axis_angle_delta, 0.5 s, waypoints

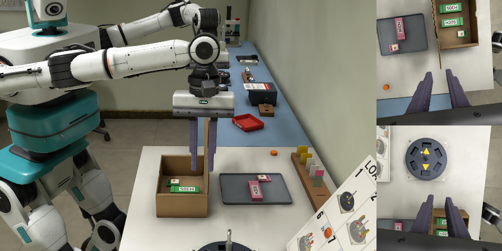R 642 -145 222, 6 -13 -99, -93 -38 -1, 26. L 500 178 214, 7 -13 -99, -87 -49 0, 29. Base. Camera 952 -812 680, -41 80 -44, 89 46 0

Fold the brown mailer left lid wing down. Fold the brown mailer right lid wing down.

right position: -0.1 -0.2 0.0
left position: 2.8 -4.3 0.0; rotation: 0.06 -0.04 -1.00 4.6
base: -1.5 -0.1 4.5
